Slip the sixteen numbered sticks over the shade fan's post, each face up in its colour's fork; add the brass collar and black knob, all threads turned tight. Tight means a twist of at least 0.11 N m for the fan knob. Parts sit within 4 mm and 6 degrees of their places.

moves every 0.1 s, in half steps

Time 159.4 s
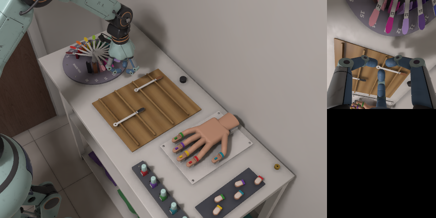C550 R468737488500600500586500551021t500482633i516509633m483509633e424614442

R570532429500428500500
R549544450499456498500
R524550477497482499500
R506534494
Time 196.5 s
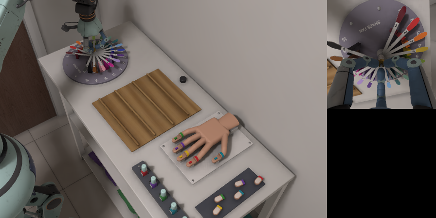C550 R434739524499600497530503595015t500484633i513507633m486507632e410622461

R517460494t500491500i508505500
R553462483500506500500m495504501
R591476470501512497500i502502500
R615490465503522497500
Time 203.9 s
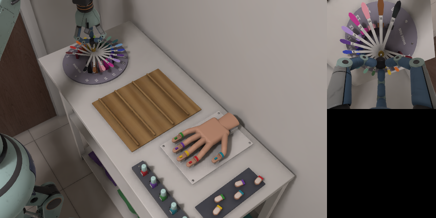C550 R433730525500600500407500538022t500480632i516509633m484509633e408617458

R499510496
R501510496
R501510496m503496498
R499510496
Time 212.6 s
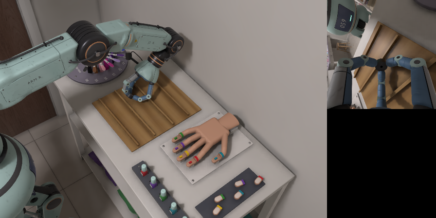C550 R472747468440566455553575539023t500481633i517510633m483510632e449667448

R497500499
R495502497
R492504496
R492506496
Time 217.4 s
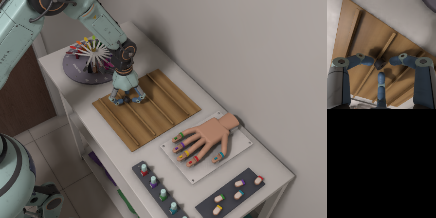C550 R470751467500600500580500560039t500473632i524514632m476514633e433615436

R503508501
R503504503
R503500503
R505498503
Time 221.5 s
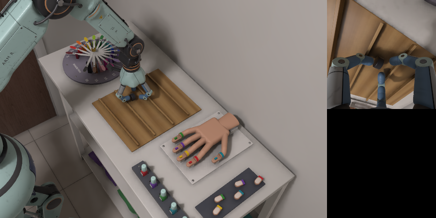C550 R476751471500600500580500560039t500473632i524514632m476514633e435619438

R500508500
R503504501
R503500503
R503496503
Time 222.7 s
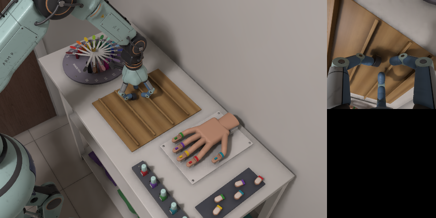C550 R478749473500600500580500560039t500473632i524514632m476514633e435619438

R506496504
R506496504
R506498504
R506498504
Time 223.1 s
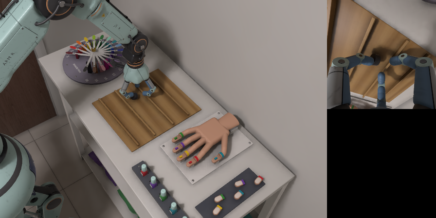C550 R480749474500600500580500560039t500473632i524514632m476514633e436620438

R506498504
R506498504
R505496503
R503492501
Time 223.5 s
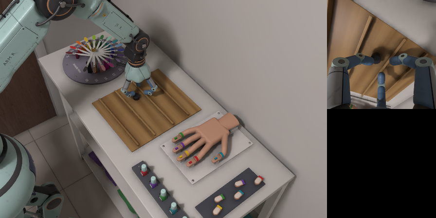C550 R481748474500600500580500560039t500473632i524514632m476514633e436620438

R497492499
R494494496
R494496496
hold
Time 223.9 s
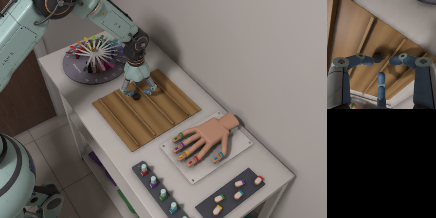C550 R480747474500600500580500560039t500473632i524514632m476514633e435619437

R500498500
hold
R500500500
R497502499t500502500i499499500m502499500
R494504496t500504499i496498499m504497498
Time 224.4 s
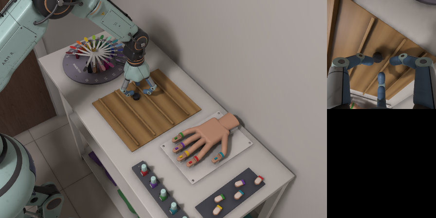C550 R480747474500600500580500560039t500473632i524514632m476514633e435618437

R494506494t500502500i499500500m501499500
R494508494t500503499i497498499m503498498
R494508496t500499500i499500500m501500500
R492506496t500501499i497498499m504498499
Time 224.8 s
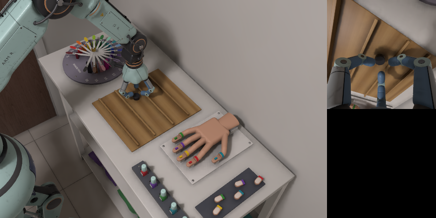C550 R478748472500600500580500560032t500476632i521512632m479512631e435618437

R494506496t500499501i500500501m500500501
R497508497m499501501
R499510498
R500510500
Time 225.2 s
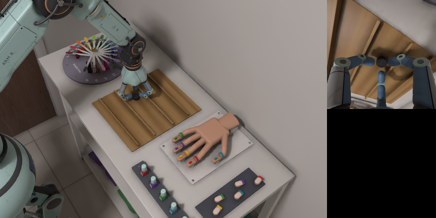C550 R477750472500600500580500560032t500475632i521512632m480512632e435619438

R500510500
R500510500
R500508500
R500506500
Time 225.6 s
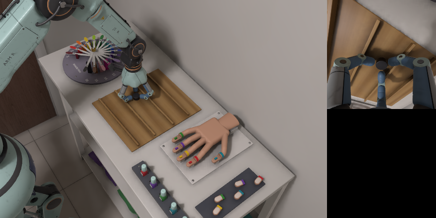C550 R478752472500600500580500560033t500475633i521512632m479512632e436620438

R500502500
hold
hold
Rt500505500i496497500m504498500
hold
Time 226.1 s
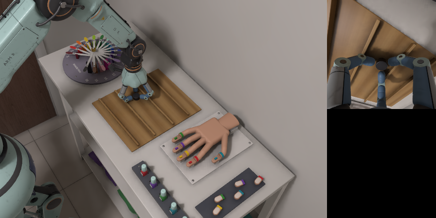C550 R478752472500600500580500560031t500476633i521512633m480512632e436620438

Rt500505500i496498500m504498500
Rt500504500i496498500m504497500
Rt500503500i496498500m504497500
Rt500499499i499499499m501499499
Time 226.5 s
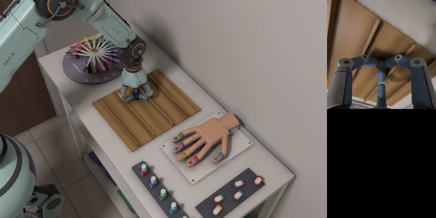C550 R478752472500600500580500560022t500481633i517510633m483510633e436620438

Rt500501498i496498497m503498497
Rt500502498m504498497
R500494500i496498498
R500466500i497499499m503498499
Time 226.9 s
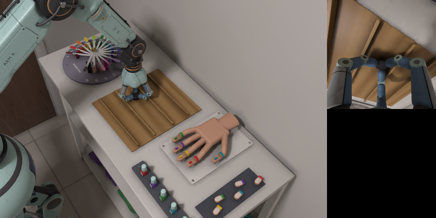C550 R478751472500600500580500560022t500480632i516509632m484509632e436620438

R499434503500498500500
R494400506500490500500
R481394521500476500500i497498498
R459428549500446500500m504498498
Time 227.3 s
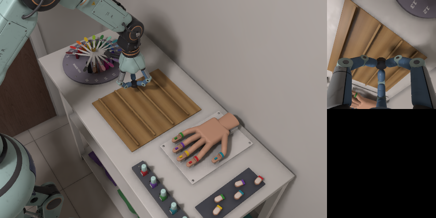C550 R476733474500600500575500566022t500481632i516509632m484509633e428609433

R439468572500422500500i496497498m504498497
R438492575498412501500t500503499m505497497
R443498571498410501500
R448500565500410500500
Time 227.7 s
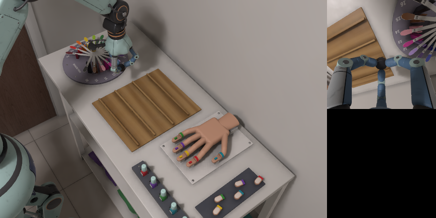C550 R463729489500600499521501598022t500480633i516509633m484509632e421608439

R448502561500412500500t500503498
R448502561500410500500
R449500563501410502500
R448500565501410502500
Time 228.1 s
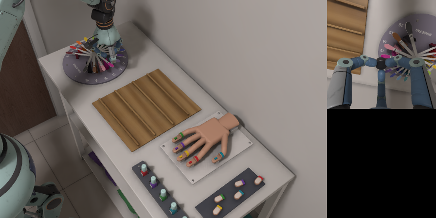C550 R452729502500600500456500590022t500480633i516509633m484509632e417610446

R443500569500410500500
R435500578500412500500
R434500580502424499500
R444500567502452499500
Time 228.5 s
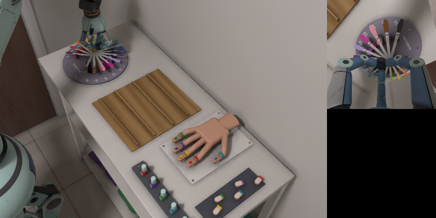C550 R439729518500600500411500546022t500480633i516509633m484509632e411615454

R459500549500478500500
R479500526
hold
hold
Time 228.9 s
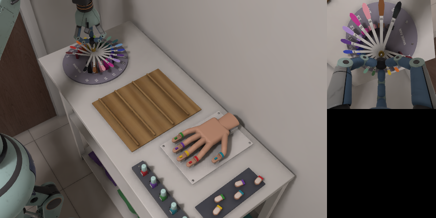C550 R433729525500600499407501537022t500480633i516509633m484509632e408617458

hold
hold
hold
R499504498
R501508496
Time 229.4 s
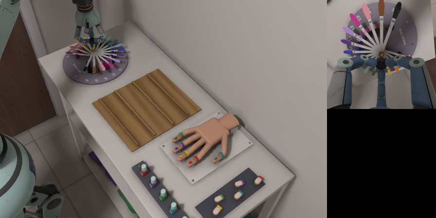C550 R433729525500600500407500538022t500480633i516509633m484509632e408617458

R501512496
R501512497
R499510498
R499510496
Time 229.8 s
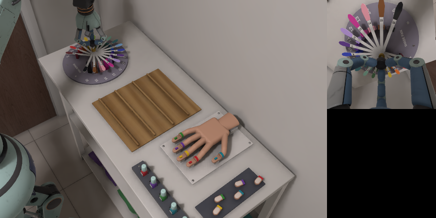C550 R433732524500600500407500538022t500480633i516509633m484509632e409618458

R499510498
R500510500
R500510500
R500510500
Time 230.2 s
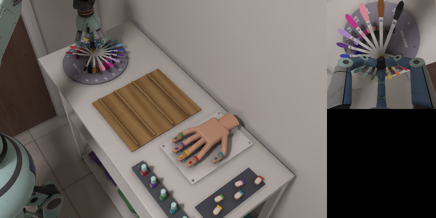C550 R433734524500600500407500538022t500480633i516509633m484509632e409619459

R500510500
R500508500
hold
R500500500i496497497m503497498
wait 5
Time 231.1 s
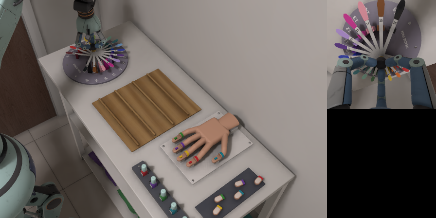C550 R433735524500600500407500538022t500480633i516508633m484509632e409619459

R500500500500496500500t500503499i497498498m502498499
R500500500500490500500t500501499i499499499m501499499
R500500500500476500500t500499500i501501500m499501500
R500500500500460500500t500496500i503502500m497502500
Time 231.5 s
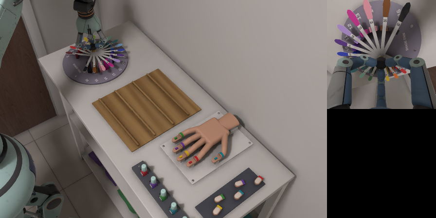C550 R433735524500600500403500526022t500480633i517509633m484509632e409619459

R500502500500436500500t500495500i504502500m496503500
R502504499500416500500t500497500i504503500
R502504499500408500500
R500504500500406500500
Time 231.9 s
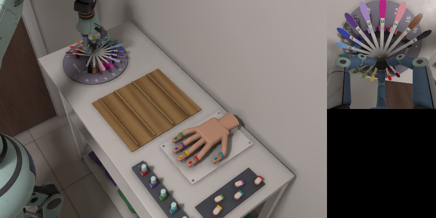C550 R434736524500600500406500465031t500476633i521512633m480511632e409620459

R499504498500406500500m499501501
R501504497499414498500
R502502499499444498500
hold
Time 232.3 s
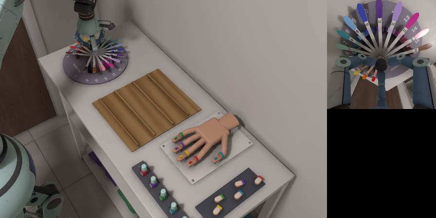C550 R434737523500600500435500424032t500476633i521512633m479512633e409620459

hold
hold
R500500500501502502500t500505500i495498500m505497500
R500500500501504502500
R500500500500510500500t500505500i496497500
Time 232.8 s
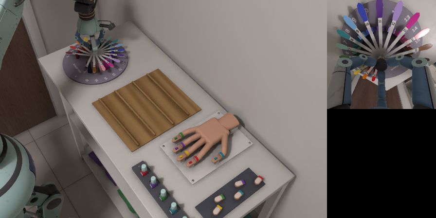C550 R434737523499600500434499425026t500479633i518511633m482511633e410620459

R500500500500516500500t500499500i496497500m500500499
R499500498500530500500t500500499i498499499m503498498
R500500500500548500500t500502498i495498497m505496497
R500500500500574500500t500504497i495498496m506495496
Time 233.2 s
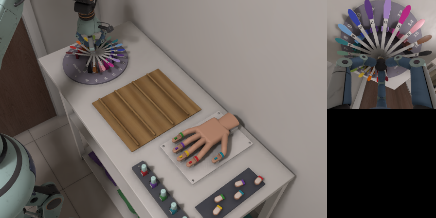C550 R434737523500600500422500437025t500479633i517509633m482511633e410620459

R500500500500594500500t500504498
R500500500500604500500
R500500500500606500500i495498497m506495496
R502500499500608500500t500504498m507495496
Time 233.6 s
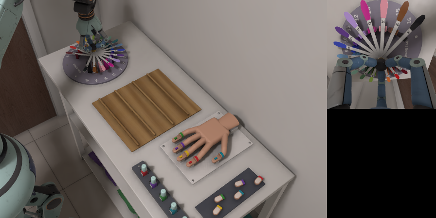C550 R433737523500600500401500512023t500480632i516509632m483510632e409620459

R502500499501606502500i494497497m507494496
R502500499501608502500
R502500499500608500500
R502500499500606500500i494497496
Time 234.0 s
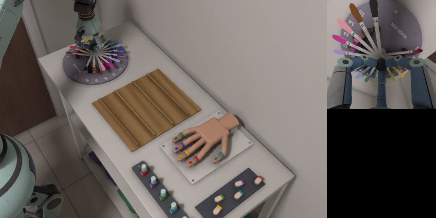C550 R433737524500600500439500579022t500480632i516509632m483510633e409620459

R501500497501606502500
R501500497501608502500
R501500497500606500500
R501500497500608500500
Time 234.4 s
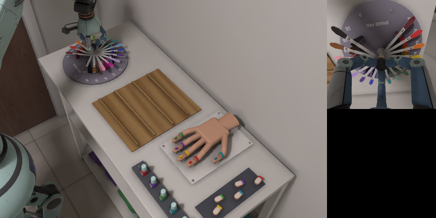C550 R433737524500600500513500599022t500480632i516509632m484510633e409620459

R501500497501608502500
R501500497501608502500
R501500497500608500500m506494496
R499500498500606500500
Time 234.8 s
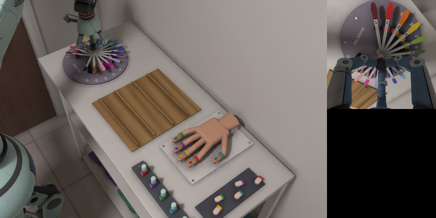C550 R434737524500600500580500560022t500480632i516509632m484510632e409620459

R499500498501606502500
R499500498501608502500
R499500498500608500500
R499502498500606500500
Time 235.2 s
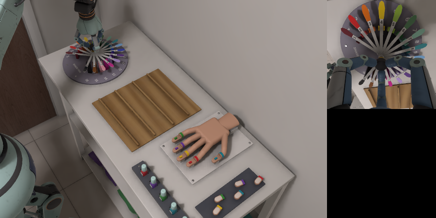C550 R434737524500600500599500485022t500480632i516509632m484510632e410620459

R499500498500606500500
R499500498500606500500
R497500499500606500500m505494496
R497500499501608502500
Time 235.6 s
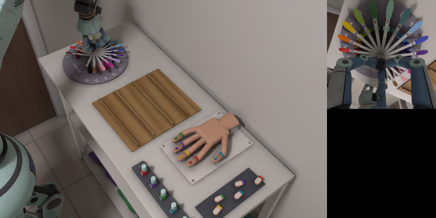C550 R434737523500600500559500419022t500480632i516509632m484509632e409620459

R498500501501604502500
R500500500500584500500
R500500500500562500500
R498500501500534500500
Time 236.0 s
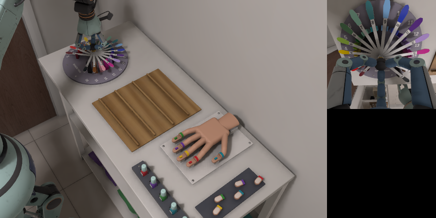C550 R434737523500600500500500400022t500479632i516509631m484509632e410620459

Rt500503498i497499499m503496497
hold
hold
R500500500500496500500t500502499i498499499m502498499
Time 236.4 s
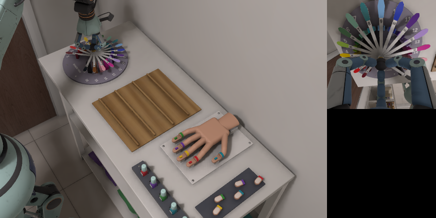C550 R434736523500600500495500400022t500479632i516509632m483509632e410620459

R500502500500490500500t500500501i500500499m500500501
R500502500500472500500t500498500i502501499m498501500
R500502500500452500500t500496500i503502500m497502500
R500502500499426498500m497502500
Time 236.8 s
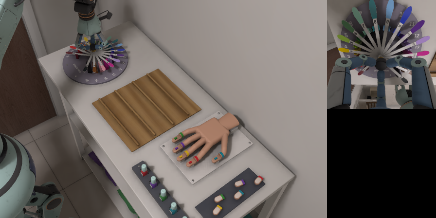C550 R433737523499600500515500401026t500477632i517510631m482509632e410620459

R500500500499404498500
R500500500500394500500i502501501m498502500
R500500500500392500500
R500500500500392500500i502501501
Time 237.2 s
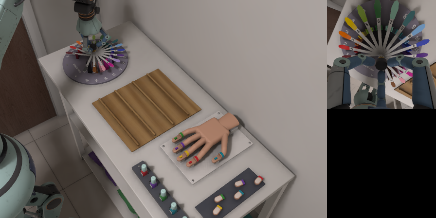C550 R434737523500600500579500438031t500475632i520512632m479511633e409620459

R501500502500392500500
R501500502500390500500
R500500500500390500500
R500500500499392498500
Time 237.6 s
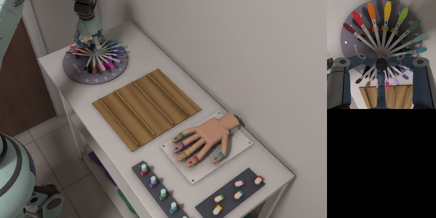C550 R434737523500600500599500515033t500475632i521512632m479512633e410620459

R500500500499394498500
R500500500500390500500
R500500500500390500500
R500500500500390500500
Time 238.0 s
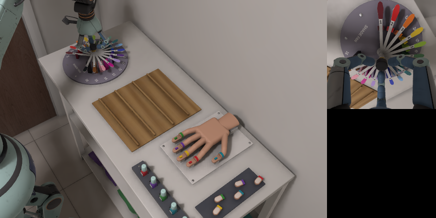C550 R434737523500600500558500582033t500475632i521512633m479512633e409620459

R500500500500390500500
R500502500499392498500
R500502500499392498500
R500500500499392498500
